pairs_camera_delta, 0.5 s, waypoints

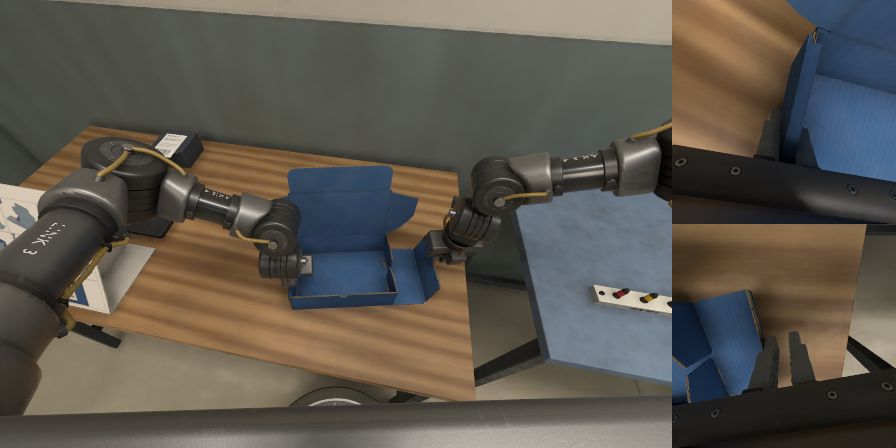R 255 85 721, -1 44 90, 100 -4 4, 13. L -109 122 749, -2 25 97, 100 -5 4, 9. Base. Head -2 53. Camera 696, 0 -60 -80

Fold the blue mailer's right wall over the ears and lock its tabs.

R: position x=-44 y=-22 z=-28 rotation rx=+13.5 ry=-12.2 rz=+4.6 grip=+44 | L: position x=-2 y=+3 z=+7 rotation rx=+2.5 ry=-0.3 rz=+0.1 grip=-1 | base forward=+0 left=+0 turn_left=+0.0
